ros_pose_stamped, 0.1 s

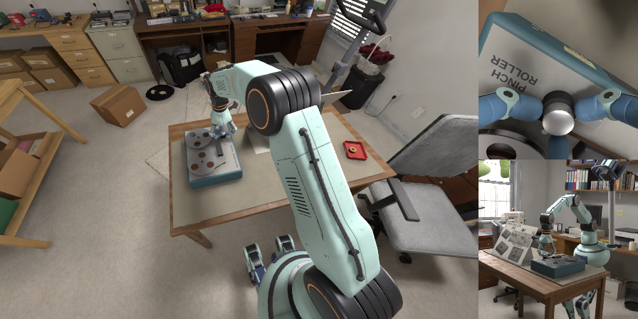R 582 139 105, 0 0 -100, -100 -4 0, 30, tips 0 -23 133, 20 12 133, -20 11 132. Base. Camera 45 192 665, 55 -14 -82, -24 -97 0
pose: {position: {x: 0.5816, y: 0.1385, z: 0.1047}, orientation: {x: -0.721, y: 0.693, z: 0.000, w: 0.003}}
gripper: {position: 0.0300}
thumb: {thumb_x: 0.0000, thumb_y: -0.0231, thumb_z: 0.1327}
index: {index_x: 0.0199, index_y: 0.0119, index_z: 0.1327}
middle: {middle_x: -0.0198, middle_y: 0.0114, middle_z: 0.1324}
base: {forward: 0.0000, left: 0.0000, turn_left: 0.000}

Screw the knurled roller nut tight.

pose: {position: {x: 0.5817, y: 0.1385, z: 0.1049}, orientation: {x: -0.720, y: 0.694, z: -0.001, w: 0.003}}
gripper: {position: 0.0237}
thumb: {thumb_x: 0.0000, thumb_y: -0.0181, thumb_z: 0.1327}
index: {index_x: 0.0159, index_y: 0.0089, index_z: 0.1328}
middle: {middle_x: -0.0158, middle_y: 0.0094, middle_z: 0.1324}
base: {forward: 0.0000, left: 0.0001, turn_left: 0.000}
